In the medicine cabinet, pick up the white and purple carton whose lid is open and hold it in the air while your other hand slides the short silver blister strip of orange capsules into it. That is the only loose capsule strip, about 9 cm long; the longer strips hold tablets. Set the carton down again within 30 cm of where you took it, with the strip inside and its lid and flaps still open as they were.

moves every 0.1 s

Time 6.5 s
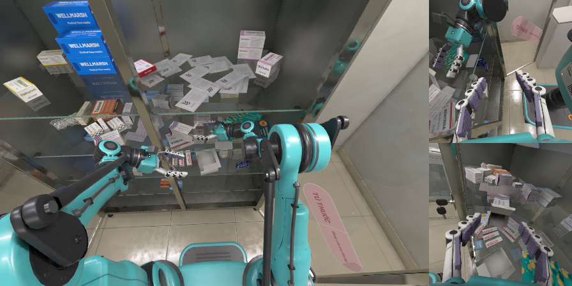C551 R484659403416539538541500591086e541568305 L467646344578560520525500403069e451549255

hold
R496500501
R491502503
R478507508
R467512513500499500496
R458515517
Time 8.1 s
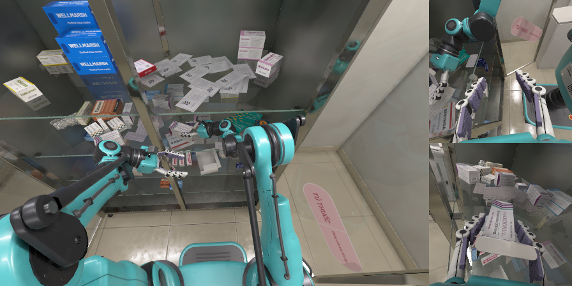C551 R461667413416539537540500592066e531578314 L467646343578560520525500403069e451549255

R501498499500500500490
R501498499
hold
hold
R501498499500500500497
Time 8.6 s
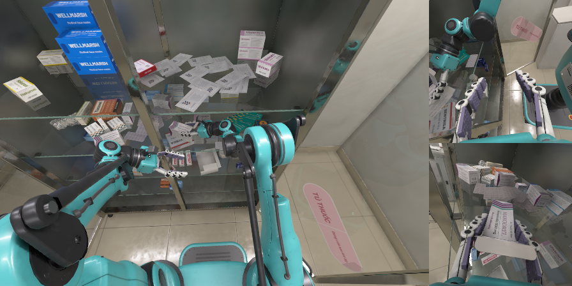C551 R461667413416539537540500592058e531578314 L467646343578560520525500403069e451549255

hold
R501498499500500500497
hold
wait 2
R501496499
R501493498
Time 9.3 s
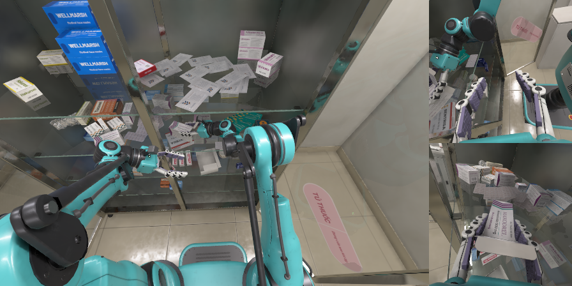C551 R461666413416539537540500592057e531577314 L467646343578560520525500403069e451549255

R502490498
R503488497
hold
hold
R501496499
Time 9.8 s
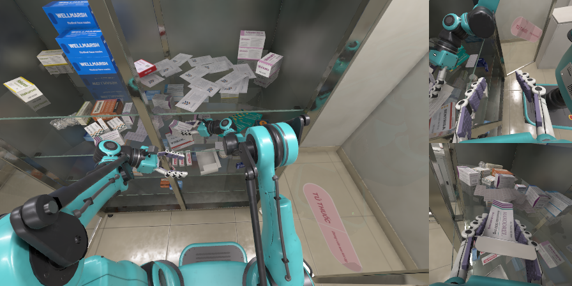C551 R462664412416539537540500592057e531575312 L467646344578560520525500403069e451549255

hold
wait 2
R506498497
R513497493
R525495486501501500500
R534491476501501499500
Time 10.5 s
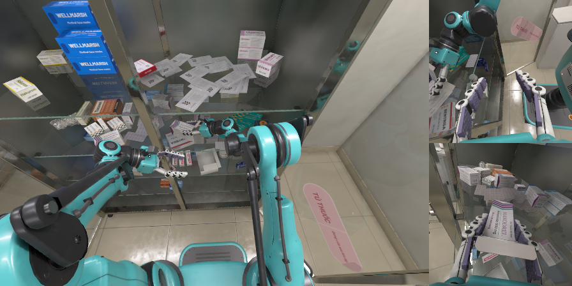C551 R465663411416539537540500592057e533574311 L467646343578560520525500403069e451549255

R537487463503503498500
R534482451505505497500
R527478440508508496500
R522476434509509495500
R522474434506510494500
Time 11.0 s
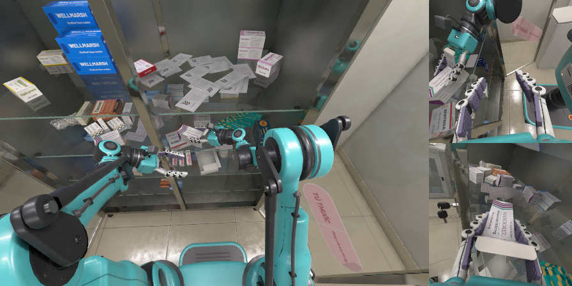C551 R477657393420539546547492588057e537562296 L467646343578560520525500403069e451549255

R525473439502511493500
R534471452492511492500
R542470465482512491500 L501499500
R550469478473513490500 L506502501502498502500
R555469485468514489500 L514506503505496503500
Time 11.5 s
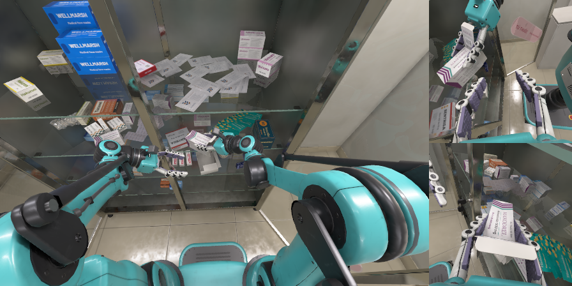C551 R489647376433553551558495581057e542550266 L467646344578560520525500403069e451549256

R557468489466515488500 L529515506509493506500
R557468490466516487500 L543523510512490508500
R556469490467517486500 L554531513514487510500
R553471491468518484500 L558534516514486509500
R552472492469519482500 L555533523511489507500
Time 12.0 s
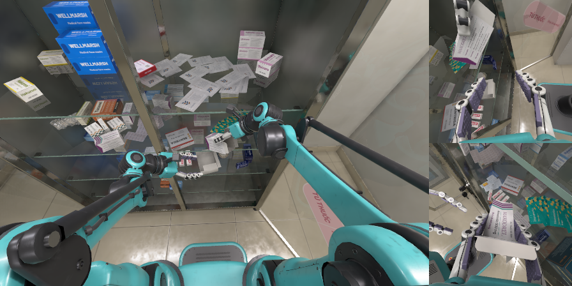C551 R510636372453582533575517564057e544548252 L482656349568563537536516408069e454549253

R550473493470520481500 L548530533506494503500
R549473494471520480500 L539525547498501498500
R548474494471519480500 L531522558492507495500
R545476494473518481500 L525520566488511493500
R539479495476515484500 L521519567487513492500
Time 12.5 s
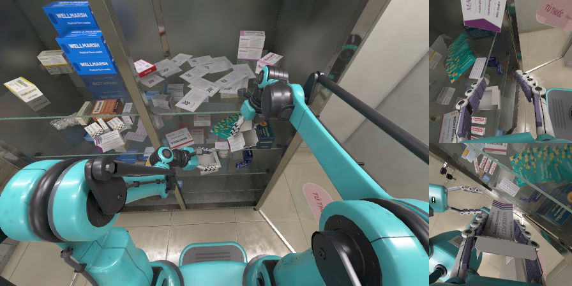C551 R529626370481598506592515537057e543549260 L498666366569563536536514408069e454554277

R528484496483511488500 L517516559488511492500
R517489497489507493500 L513512546491509493500
R508494497 L508507529494506496500
L504502515
R501498498499500499500
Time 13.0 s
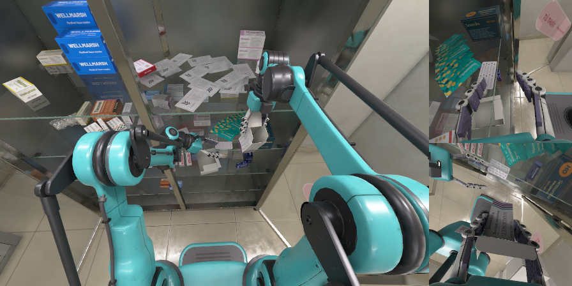C551 R536622368491599492596511525057e544550266 L503671383577561520525500403069e454565297

hold
hold
hold
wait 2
R499499499
hold
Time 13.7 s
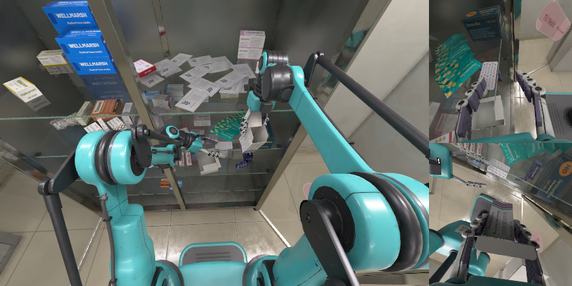C551 R536622368492599491596510525057e543550267 L503671384577561520525500403069e454565298

hold
L500499502
L501501506
L501504514500499499500
L501506522
L501509526500498499500
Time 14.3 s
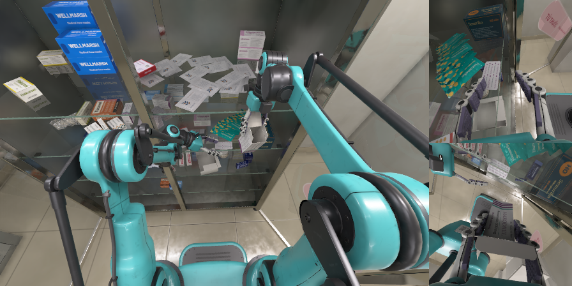C551 R536623368492599491596510525057e543550267 L503672387577560520525500403069e454567301

L501511526500498499495
L502511519
L501509512500499500492
L501506506
hold
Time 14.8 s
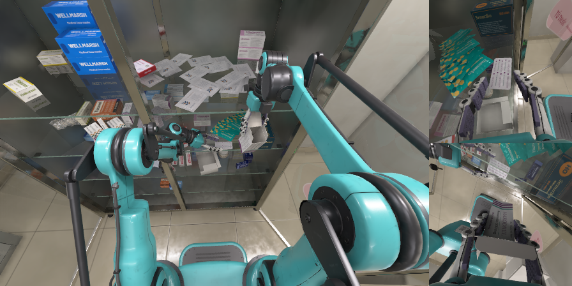C551 R536623368492599491596510525057e543550267 L504677394577560521527499404061e455572306

hold
hold
L500499499500500500492
hold
hold
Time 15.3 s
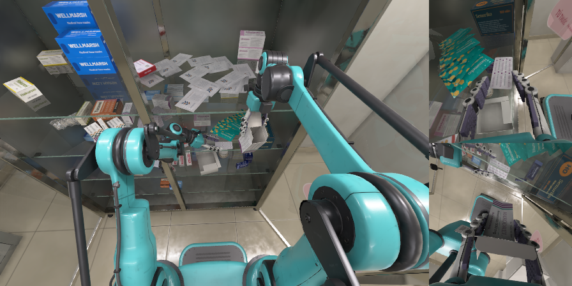C551 R536623368492599491596510525057e543550267 L504677395577560521527499404053e455573307

hold
hold
hold
L499498499501500500496
hold
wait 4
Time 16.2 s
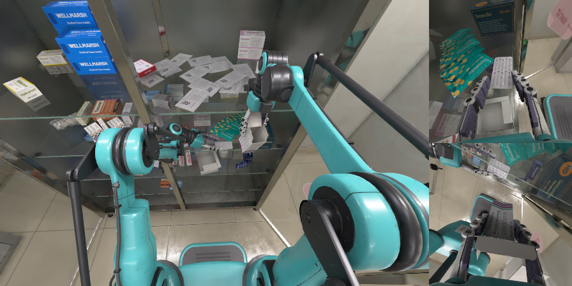C551 R536623368492599491596510525057e543550267 L504677395577560522527500404051e455572307

L501496498499500500500
L501493497
L501490496
L501489496
hold
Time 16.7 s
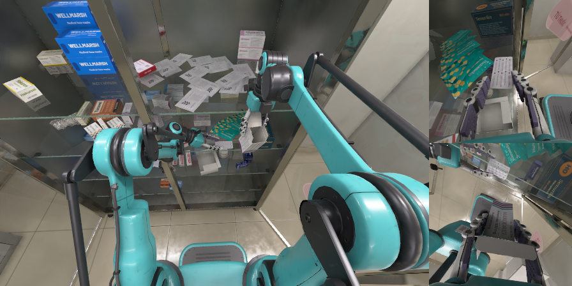C551 R536623368492599491596510525057e543550267 L504675394577560521527499404051e455571305

hold
hold
hold
L500497494
R500499500501500499500 L500495487501501500500
R501500501502499498500 L501489473503503502500
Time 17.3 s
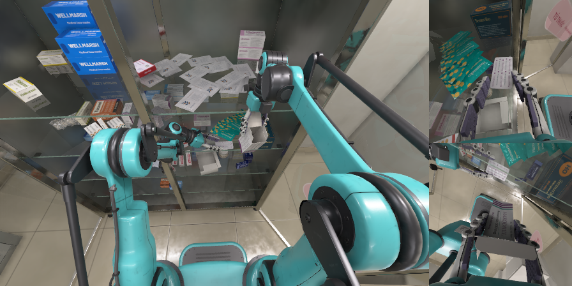C551 R536623368492599491596510525057e543550267 L504674392577560521527500404051e455570304

R501501501503499497500 L502482461507505505500
R502502502504498497500 L504472450515510511500
R502503502504498497500 L505463444523515516500
R502503503504498497500 L506456441529520521500
R502503503504498496500 L506452440533522523500
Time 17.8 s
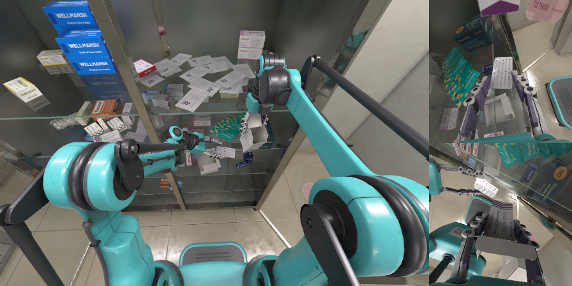C551 R537624370496600496596505528057e543550266 L506662374569568525508526404051e456557284

R502503504505498496500 L506450440535524525500
R502503504505498496500 L506450441536524525500
R502503503505498496500 L506453445535525525500
R502503504504498496500 L506458451534527525500
R502503503504498497500 L506466462532530525500
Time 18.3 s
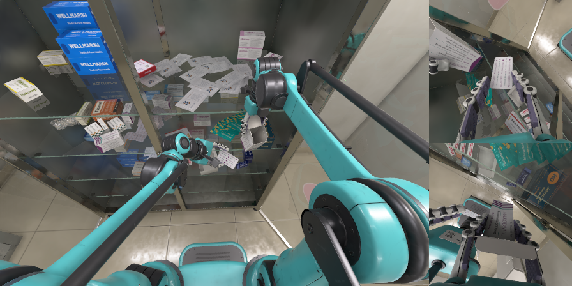C551 R538626372502600501595498530057e543550265 L508645353555575537464561429051e454548243

R502502503503499497500 L506473473531532525500
R501501502503499498500 L507479482529534526500
R500500501 L507483487528535526500
L508483488528535527500
R500499499 L510481488528534527500
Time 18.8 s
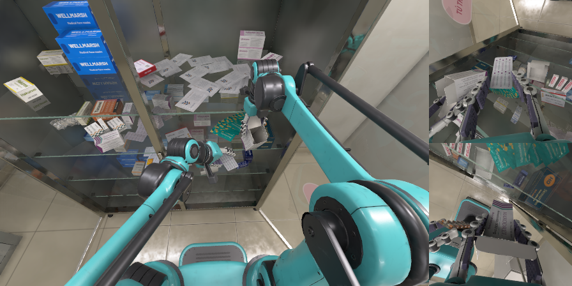C551 R538627373504600504595495531057e543549264 L511637346547577543421559480051e448551227

L517473486530532526500
L524465484531530526500
L532456481533527525500
L537450479535525524500
L541446478536524523500
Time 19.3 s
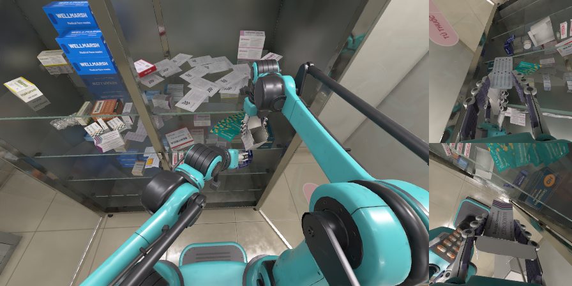C551 R538627373504600504595495531057e543550264 L520623340539571559408524532051e436555219

L542444478535524522500
L541446482533523520500
L539451488530521518500
L533461499522515513500
L527471511515510508500
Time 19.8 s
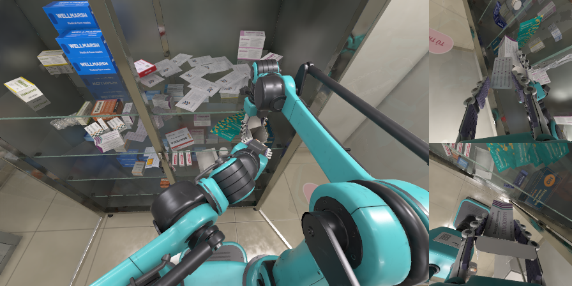C551 R538627373504600504595495531057e543550264 L535605336541555573420484557051e426557223

L520480520
L515486525
L510491521
L507494514
L503496507
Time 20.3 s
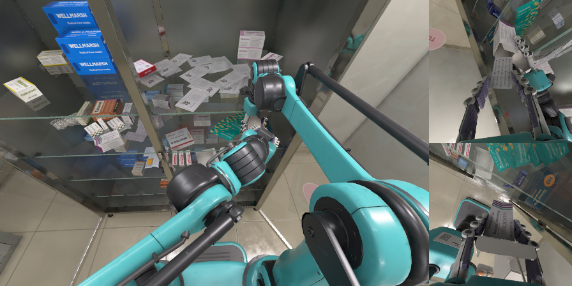C551 R538627373504600504595495531057e543550264 L540601344542553574422480559051e432553228

hold
hold
hold
L500500500
L500502502501500500500
L500506505
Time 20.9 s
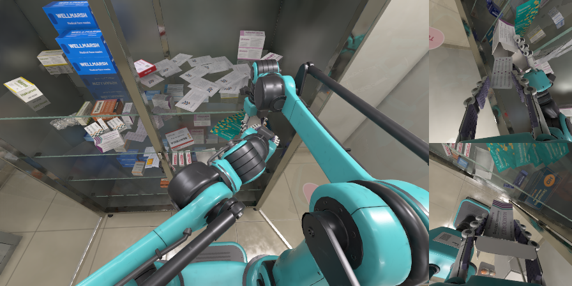C551 R538627373504600504595495531057e543550264 L540601345542552574422480559051e433553228

L500511509
L499517512
L497522515
L496524516
L496523514
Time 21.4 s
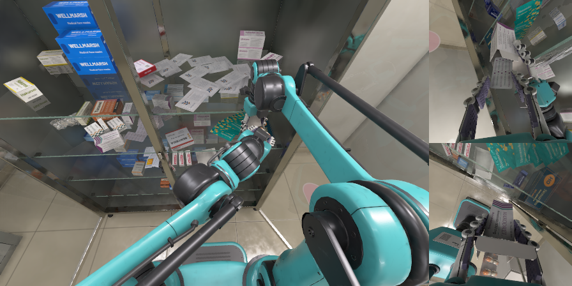C551 R538627373504600504595495531057e543549264 L540609350542552574422480559051e438551231

L497518511
L498513508500500501507
L499508504
L499504502
hold
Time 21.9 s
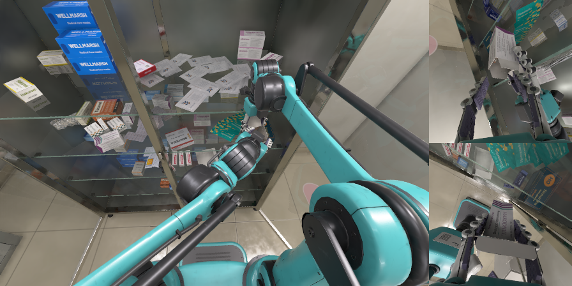C551 R538627373504600504595495531057e543549264 L539614353542552574422479559058e441550233

L499499499500500500507
hold
L500497498
L500496497
L500493495
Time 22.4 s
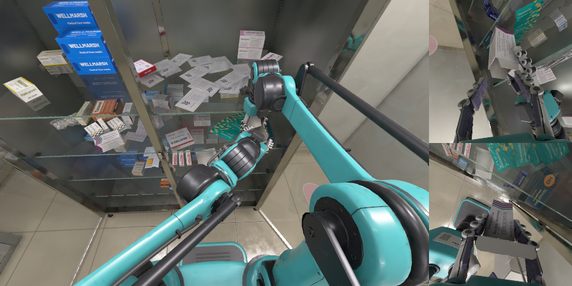C551 R538627373504600504595495531057e543550264 L539613353542552574422479559065e441550233

L501486491
L501479486
L502472482
L503469480
L503473482
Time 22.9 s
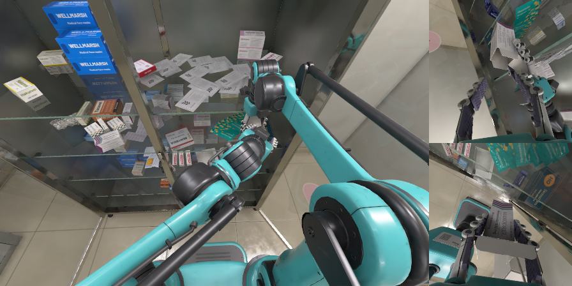C551 R538627373504600504595495531057e543550264 L540605348542552574422479559065e437552230

L502479487
L501487492
hold
L500497497
hold
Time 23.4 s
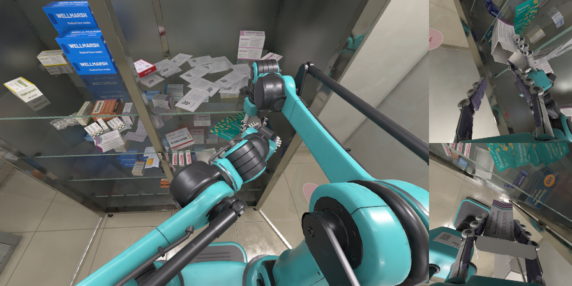C551 R538627373504600504595495531057e543550264 L541601345542552574422479559065e434553229

hold
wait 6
L495498495
R499499499 L489498492
R495501499502498502500 L476496488500499500500
R488503498505496504500 L463494488500498500500
